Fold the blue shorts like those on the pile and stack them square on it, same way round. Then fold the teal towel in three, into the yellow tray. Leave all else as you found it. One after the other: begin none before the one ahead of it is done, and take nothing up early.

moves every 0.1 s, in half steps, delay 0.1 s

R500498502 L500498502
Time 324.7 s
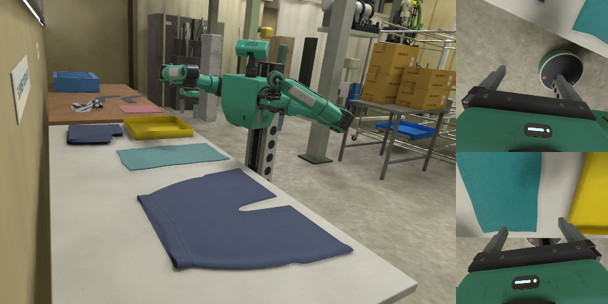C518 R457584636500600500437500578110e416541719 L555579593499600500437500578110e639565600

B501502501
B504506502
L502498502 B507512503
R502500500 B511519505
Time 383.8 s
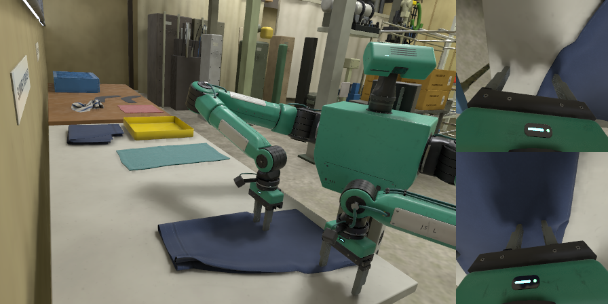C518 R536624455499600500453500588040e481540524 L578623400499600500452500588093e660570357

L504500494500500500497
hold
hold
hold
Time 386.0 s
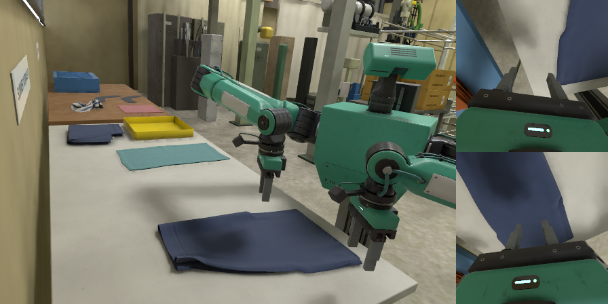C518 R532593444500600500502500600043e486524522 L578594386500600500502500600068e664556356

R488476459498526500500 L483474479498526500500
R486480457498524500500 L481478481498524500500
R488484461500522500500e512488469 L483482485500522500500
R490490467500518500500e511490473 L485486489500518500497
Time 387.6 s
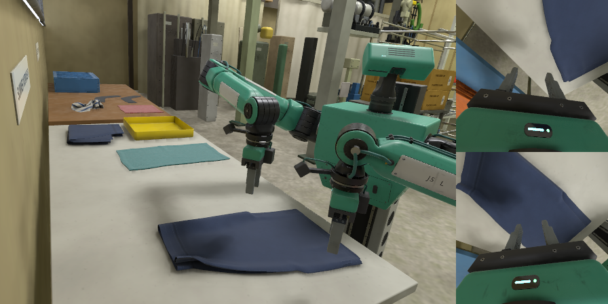C518 R521587447500600500541500591043e494521535 L558588391500600500542500591061e642553357

B489504433
B490504435
B491504443
B493503456
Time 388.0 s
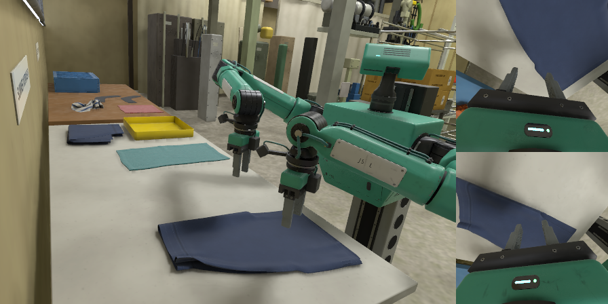C518 R516587472500600500558500582043e505521564 L541588411500600500558500581061e617553361

B495502471
R502498498500500502500 B498501487
hold
hold
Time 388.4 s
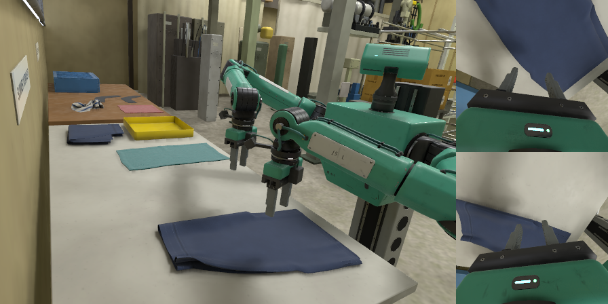C518 R515587479500600500562500578043e510521571 L537588416500600500562500578061e610553363

hold
hold
R496498500500502500503 L496498500
R490498494 L486498497500502502497
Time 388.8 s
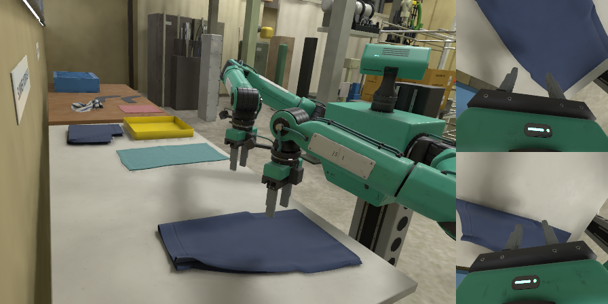C518 R515587479500600500563500578044e510521571 L537588416500600500562500578061e610553363

R481500489498504498500 L476500495502506502500
R475500485496506498500 L466502494502506502500
R465502480496508498500 L456504492502508502500
R459502478496510498503 L450506492504510504500
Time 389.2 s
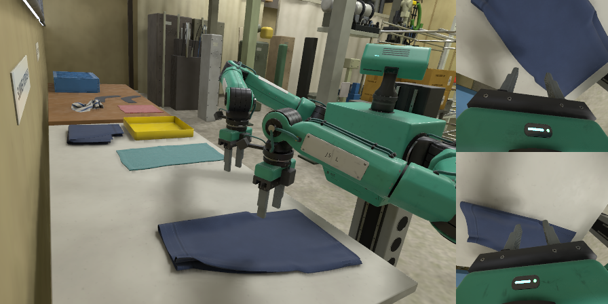C518 R509588476501600498566501575046e509523569 L529588415499600502566499575058e606554365

R455504474496510496500 L444508489504512504500
R453506472496510496500 L440510491504512504496
R451510472496512498500e493512472 L440514493504512504500
R451510474494512498500e493512472 L442518493504512506500
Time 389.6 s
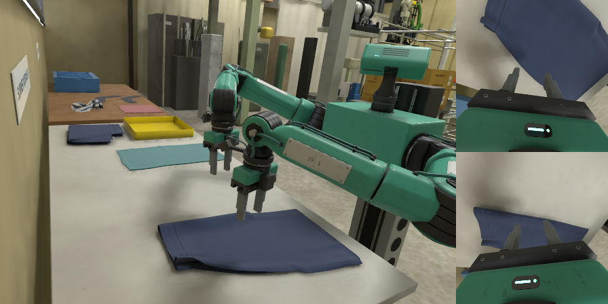C518 R498590470504600495572500570049e507526564 L516591412497600505572499569054e600556369

R453510472494512498500 L444520493504512506500
R455514474496512498504 L446520493504512506497
R455516474496512498500 L446520495504512506500
R455514474494512496500 L448522495504512504500
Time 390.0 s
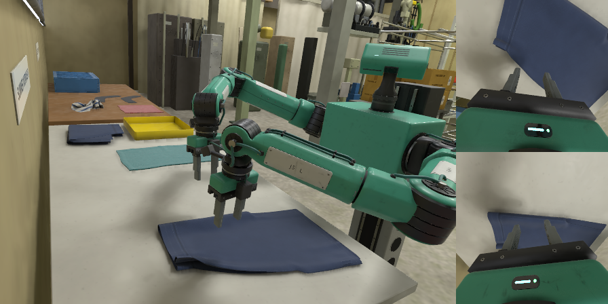C518 R488593463506599492578500563053e506529558 L504596411494599509578499562051e593559375

R457514474494512496500 L450524498506512504500e466510530
R459516474496512498500 L452526498504512506500
R459518474496510498500 L452526498502512504500
R461520474496510498503 L452530500502512502497
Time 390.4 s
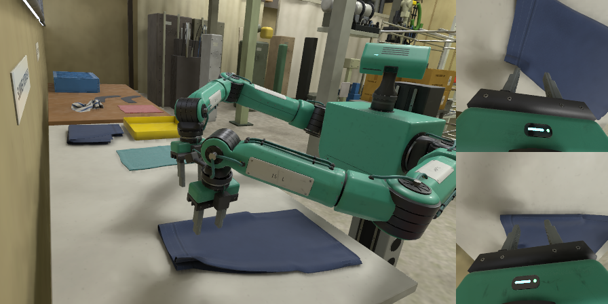C518 R478597458508599488583500556053e504534552 L493601410492599513584499554051e587561381

R461522472498512500500 L450534502500512502500
R466526468500512502500 L452540502500514502500
R472528467500512502500 L466542502500512502500
R478530467498510500500 L480544501498510502500
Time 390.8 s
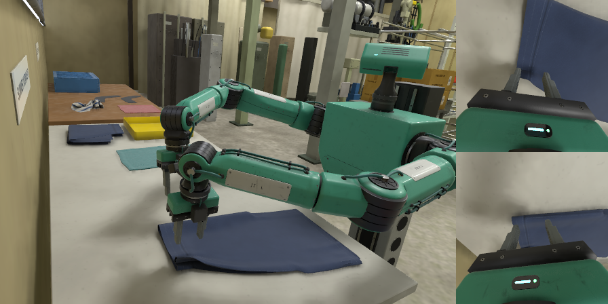C518 R470603451508599487587500549056e504539543 L482610410493599515589499546048e579564391

R481526471498508500500 L492542500
R487520477500506502500 L500538502500502500500
R491514484500504502500 L504528500
R497510488500504500500 L504520500
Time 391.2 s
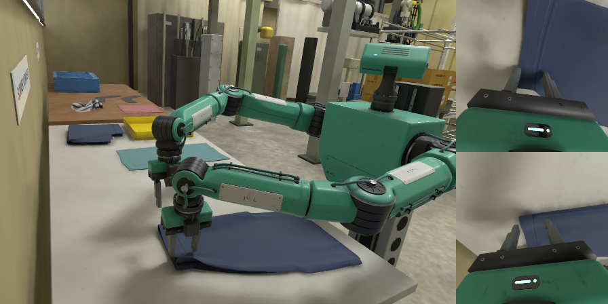C518 R466608446507599486590500544056e505543536 L481619410493599514590500544048e578569393

R500508490 L504510496
R504508490 L506502494
R507510488 L508500490
R511512487 L511500489
